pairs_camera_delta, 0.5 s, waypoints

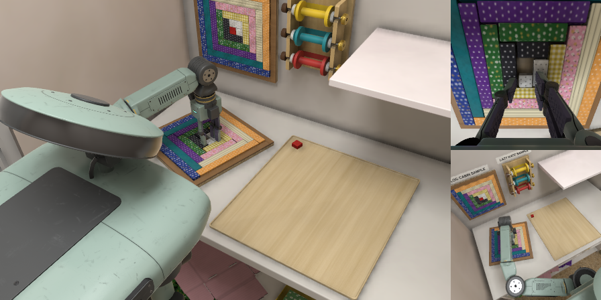R -52 -42 1482, 6 77 63, 79 -42 44, 35. Base. Camera 939, -6 -77 -63

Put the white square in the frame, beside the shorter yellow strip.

position x=+0 y=-8 z=-7 rotation rx=-0.1 ry=+0.0 rz=+0.0 grip=+1 | base forward=+0 left=+0 turn_left=+0.0
